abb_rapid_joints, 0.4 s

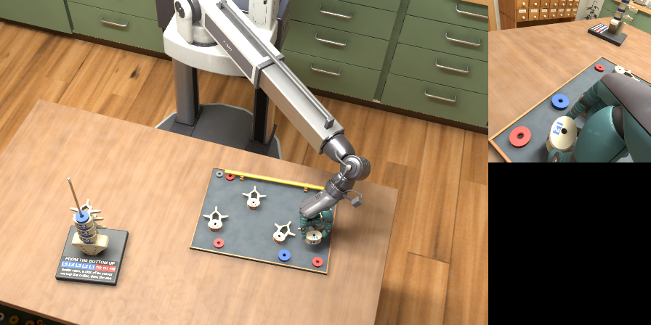R joints -52 85 271 -43 -87 129, 640 526 68, 37 15 -92, 40 -92 1, 21, tips 15 17 122, 15 73 123, 7 33 78, -9 29 71, -17 30 61. Torso joints 629. Base. Camera 1570 564 1615, -58 -15 -80, -29 96 3
MoveAbsJ [-52.1,85.1,271.3,-43.3,-87.2,129.3], vmax, fine, tool0;
g_MoveTo 21.0;
Set_thumb [15.1,16.9,122.1];
Set_index [15.4,73.2,122.8];
Set_middle [6.8,32.7,77.9];
Set_ring [-8.6,29.1,70.6];
Set_little [-16.6,30.3,60.5];
Set_torso [629.5];
Set_base [0.0,0.0,0.0];

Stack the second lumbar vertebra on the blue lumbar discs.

MoveAbsJ [-51.4,92.6,265.1,-43.2,-92.4,124.4], vmax, fine, tool0;
g_MoveTo 5.4;
Set_thumb [16.1,30.6,119.8];
Set_index [16.6,60.8,121.0];
Set_middle [6.8,31.7,72.6];
Set_ring [-8.5,28.1,65.0];
Set_little [-16.6,30.9,57.7];
Set_base [0.1,0.0,0.0];
